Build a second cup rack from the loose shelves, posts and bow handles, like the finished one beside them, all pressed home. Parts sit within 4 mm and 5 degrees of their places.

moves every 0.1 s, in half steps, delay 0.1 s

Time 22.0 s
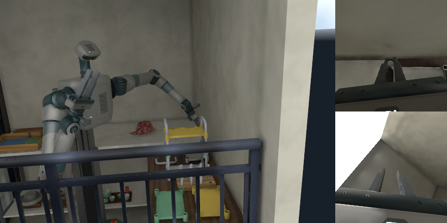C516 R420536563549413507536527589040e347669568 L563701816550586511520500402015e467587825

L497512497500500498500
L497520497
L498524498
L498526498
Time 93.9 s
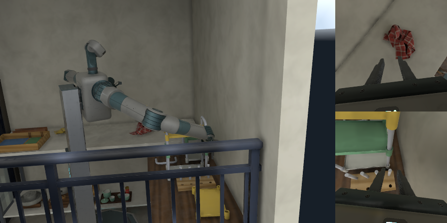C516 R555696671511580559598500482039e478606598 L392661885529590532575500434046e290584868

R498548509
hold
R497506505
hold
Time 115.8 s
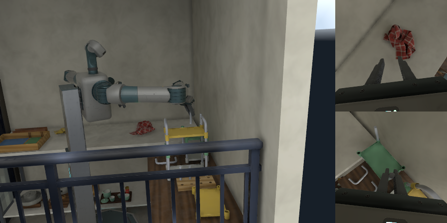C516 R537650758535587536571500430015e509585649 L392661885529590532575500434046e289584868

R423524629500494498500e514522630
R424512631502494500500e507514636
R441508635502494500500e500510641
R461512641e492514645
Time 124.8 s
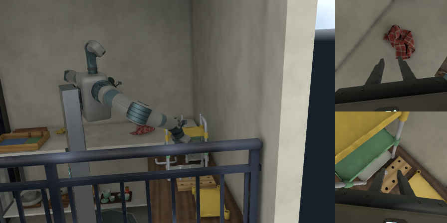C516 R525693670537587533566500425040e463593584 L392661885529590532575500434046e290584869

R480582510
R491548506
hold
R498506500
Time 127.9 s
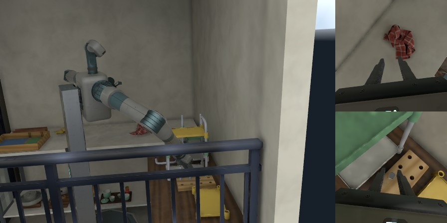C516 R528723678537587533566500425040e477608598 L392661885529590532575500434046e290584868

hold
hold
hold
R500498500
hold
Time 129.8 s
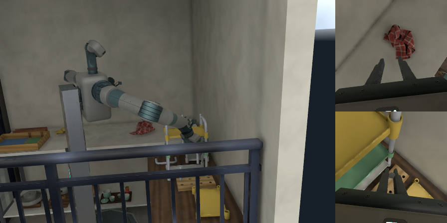C516 R546685678538587530561500421015e476591595 L392661885529590532575500434046e290584869

R602388517500528500500
R597386524500530500500
R586384537500532498500
R572382550500532498500e557462566 Le502500500
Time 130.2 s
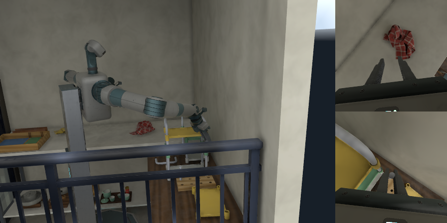C516 R562668681542588524548501412015e483587601 L392661885529590532575500434046e290584868

R552384569500534498500
R533390587500534498500
R510404606500534498500
R495422620500534500500
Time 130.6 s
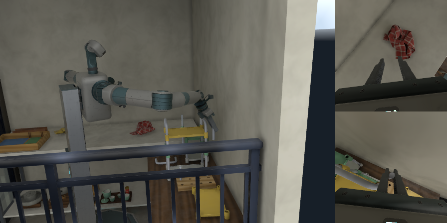C516 R570651691546587516532500405015e492581613 L392661885529590532575500434046e290584868

R487446630500534500500e567468621
R484470636500534500500e565474633
R485496638500532498500e562482644
R485518638500532498500e558502657
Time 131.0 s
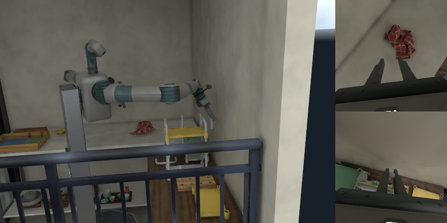C516 R569643711548587507514500401015e503577632 L392661885529590532575500434046e290584868

R486538636500532500500e548512655
R489552631500530500500 Le503498503
R490568625500528500500
R491576619500528498500
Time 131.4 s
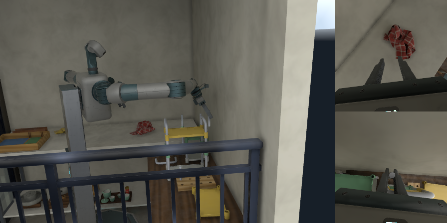C516 R568649733548587498497500400015e510578656 L392661885529590532575500434046e289584868

R491594602502526498500
R494600585502522498500
R495590554502514500500
R498572527
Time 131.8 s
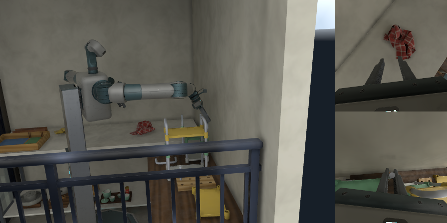C516 R567663749548587491483499401015e512587676 L392661885529590532575500434046e289584868

R497544507
R498522498
hold
hold
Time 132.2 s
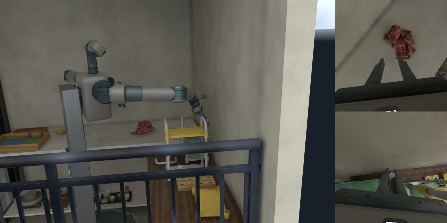C516 R567671751548587491481500402015e511591678 L392661885529590532575500434046e289584868

hold
R498508498500500498500
R497518497
R497528497
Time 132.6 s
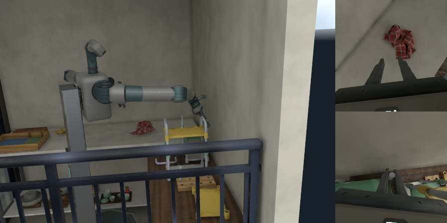C516 R567671752548587491481500402015e511591678 L392661885529590532575500434046e289584868

R497534497500502498500
R499536496
R498538498
R500534498
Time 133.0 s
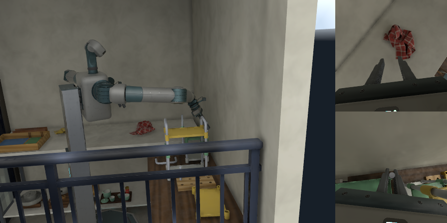C516 R567677751549587490480500402015e511595679 L392661885529590532575500434046e289584868

R500530498
R498530498
hold
hold
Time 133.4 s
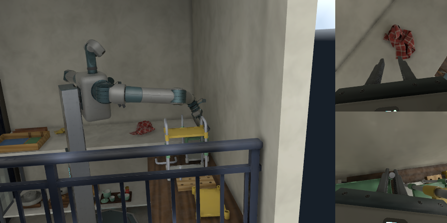C516 R567678751549587490480500402015e511596680 L392661885529590532575499434046e290583869

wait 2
R497530497500498502500
R497528497
R498514498
R498502498500498502531
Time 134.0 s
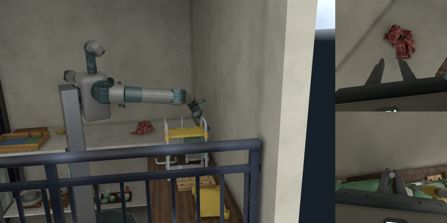C516 R567678751550586490480500402015e511596680 L392661885529590532575499434046e290584869

R498498498
hold
hold
hold
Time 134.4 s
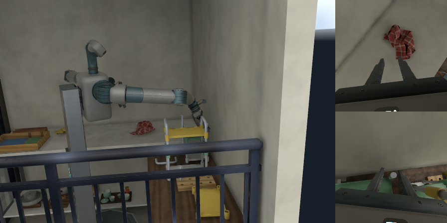C516 R567679752549587490481499402046e511596680 L393661885529590532575500434046e290584868

hold
hold
hold
hold
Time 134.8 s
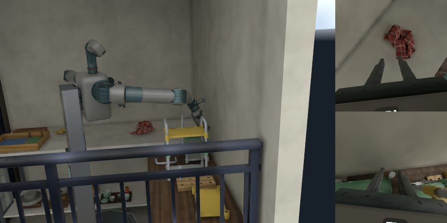C516 R566677752549587490481500402046e511596679 L392661885529590532575500434046e289584868

hold
hold
hold
hold
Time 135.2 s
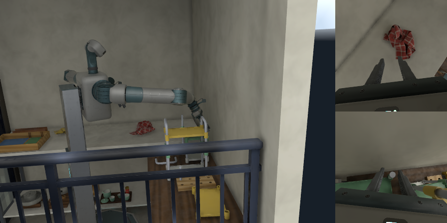C516 R567678752549587490481500402046e511596679 L392661885529590532575500434046e289584868

R499498496
hold
R499498494
hold
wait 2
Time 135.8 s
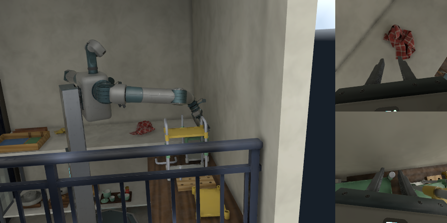C516 R567678751549587490481500402046e511595679 L392661885529590532575500434046e289584868

hold
R490486500
R480468502
R462434504
R444408506
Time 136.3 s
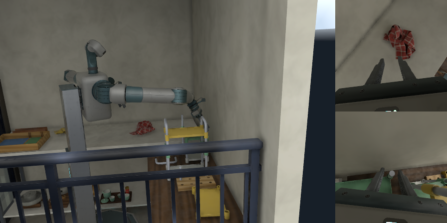C516 R565675752549587490481500402046e511595679 L392661885529590532575500434046e289584868

R418398501e503438485 Le504500501
R397404489
R391422458
R396438426
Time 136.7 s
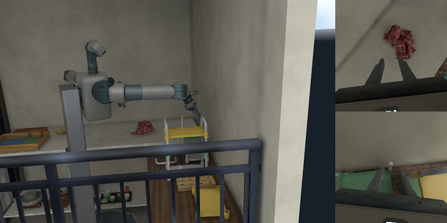C516 R551659751550586491481500402046e512584674 L392661885529590532575499434046e289583868

R417454391
R443462369500502502497e488476378
R465470354498502502497e481478363
R482474348498500502500e471480357
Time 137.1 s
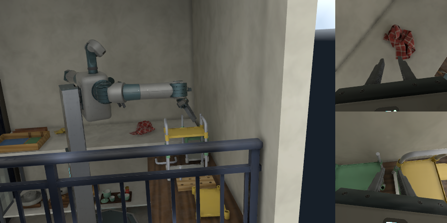C516 R540652734550586491481501402043e510580656 L392661885529590532575500434046e290583868

R492478346498492502500e459484345
R498482347498482502500
R502484348498470502500
R503490350498462502500
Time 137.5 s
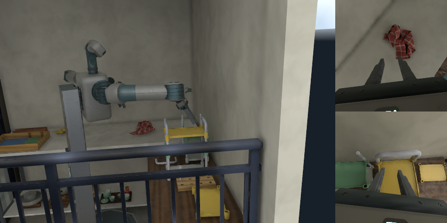C516 R539650714549587493486500401043e505578638 L392661885529590532575500434046e289584868

R503498352498454502500
R500512357498450502497e384516331
R492530365498448502500
R482552377498448502500
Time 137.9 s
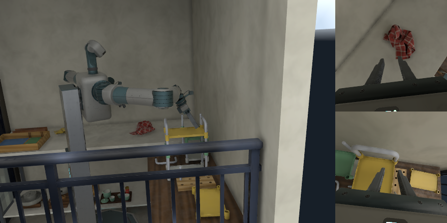C516 R539650689548588506514499401040e485581603 L392661885529590532575500434046e290583868

R466574399498448502500
R452590420500448502500
R436600440500448502500
R427606454498448502500
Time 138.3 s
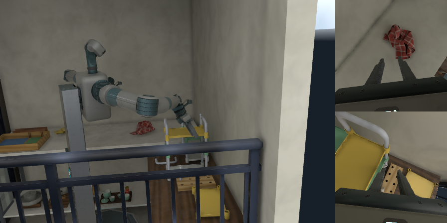C516 R534661676544588517538499407040e471584590 L392661885529590532575500434046e290583869

R419608464498448502500
R412612470498448502500
R411618476500448502500
R410622480501450504500
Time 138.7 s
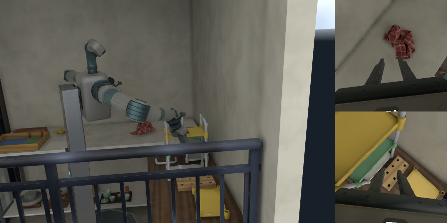C516 R522679670537589527562499422040e460588583 L392661885529590532575500434046e290583869

R418626489499454504500
R430622497498458502500
R450604507498468502500
R471580508500480502500
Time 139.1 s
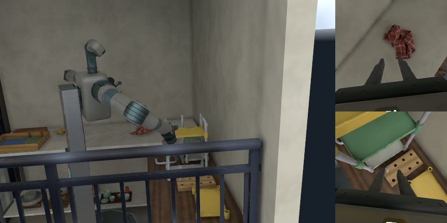C516 R510698669527590535579500439040e459590582 L392661885529590532575500434046e290583869

R488548509
R495522503500496500500
hold
hold
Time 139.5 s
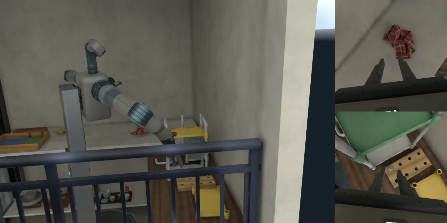C516 R508706670524590537583500445040e463593584 L392661885529590532575500434046e290583869

R498498500
hold
R500500500
R501508504
R504520509e524506515
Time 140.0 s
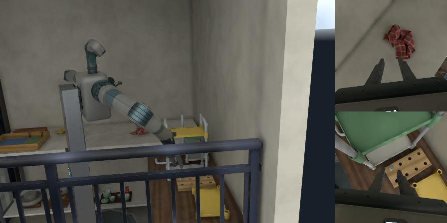C516 R508706670524590537583500445040e463593585 L392661885529590532575500434046e290583869

R510540518
R518558525
R520570528
R518572529
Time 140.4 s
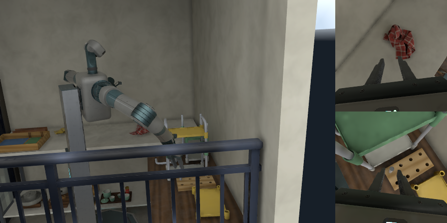C516 R510713673524590537583500445040e470597590 L392661885529590532575500434046e290584869

R513560524
R508544519
R504524509
hold
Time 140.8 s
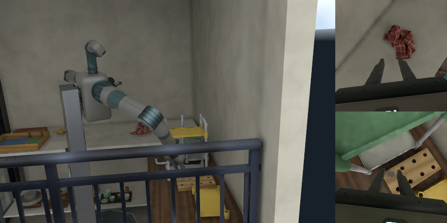C516 R512722677524590537583500445040e475602595 L392661885529590532575500434046e290584868

hold
hold
R498500500
R498500500500500500460
hold
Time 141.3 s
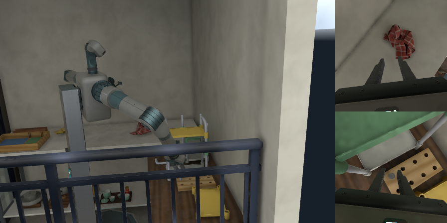C516 R512723677525590537583500445040e475602596 L392661885529590532575500434046e290584868

hold
hold
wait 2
R500482498
R500462498
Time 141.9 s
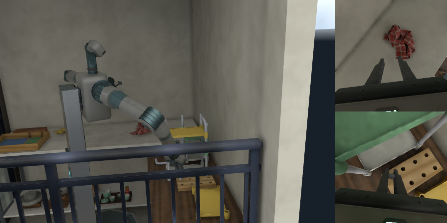C516 R512723677524590537583500445015e475602596 L392661885529590532575500434046e290584868

R500430498
R500406498500502500500
R504380499502504500500
R511364502502508500500
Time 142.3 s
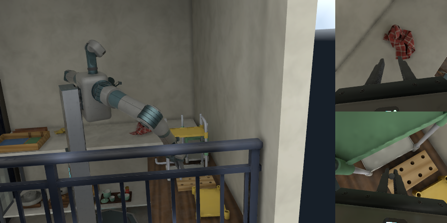C516 R513713677525590536583500444015e471597591 L392661885529590532575500434046e290584868

R517352503502510500500
R524348505500514500500
R528348506500514500500
R530348508500516500500
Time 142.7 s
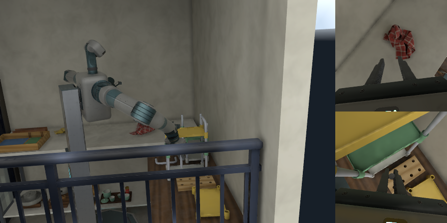C516 R516690677527590535579500439015e464590585 L392661885529590532575500434046e290584868

R533350509500516500500
R534350513500516500500
R534350517500516500500
R534350525500516500500
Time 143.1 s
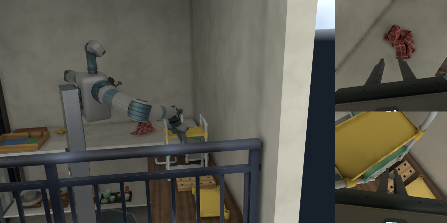C516 R521667679530590533574500433015e462587584 L392661885529590532575500434046e290584869

R533354538500516500500
R527362551500518500500
R517382578500516500500e574456560
R506408603500516500500e593450582
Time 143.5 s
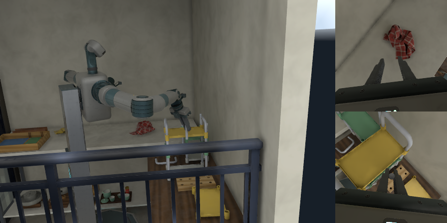C516 R526645685533590530567500426015e470583589 L392661885529590532575500434046e290584869

R492446626500516500500e606450602
R485478638500516500500e609458618
R482500647500516500500e610468630
R487510648502514500500
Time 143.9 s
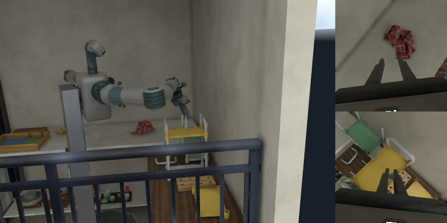C516 R526636701535590527562500421015e482577601 L392661885529590532575500434046e290584869

R495512650502510500500
R503518649
R510536643
R512558634e562520644
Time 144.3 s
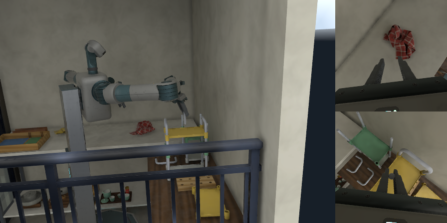C516 R526639727536590525556500417015e501574629 L392661885529590532575500434046e290584868

R511586618e550540626
R509606598e538552609
R506624574e529570588
R503628554e517578570
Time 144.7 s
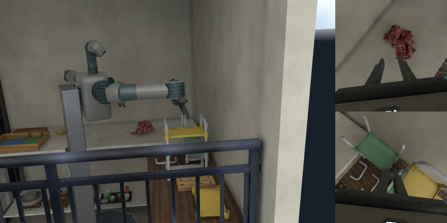C516 R528652746536590525556500417015e508581647 L392661885529590532575500434046e290584868

R500612531e510566545
R499586513e504550528
R498552502e501532514
R499524496500502500500e501516504
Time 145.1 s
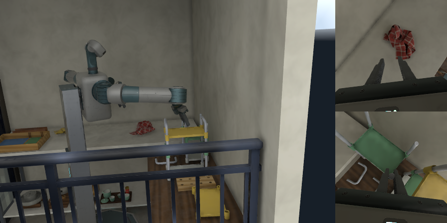C516 R529669752536590525556500417015e509589653 L392661885529590532575500434046e289584868

R499508496e501510504 Le503498505
hold
hold
hold
